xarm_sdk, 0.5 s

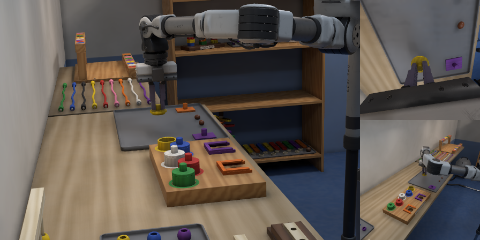R 742 -85 93, 1 0 -100, -100 -1 -1, 14. Base. Camera 920 1574 481, -14 -96 -25, -99 15 -5
arm.set_servo_cartesian([741.9, -84.7, 92.7, -179.6, 0.2, -89.7])
arm.set_gripper_position(111)
base.move(0.0, 0.0, 0.0)

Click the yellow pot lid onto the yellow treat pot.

arm.set_servo_cartesian([745.7, 46.7, 107.8, -179.8, 0.6, -89.7])
arm.set_gripper_position(58)
base.move(-0.1, 0.1, 0.0)
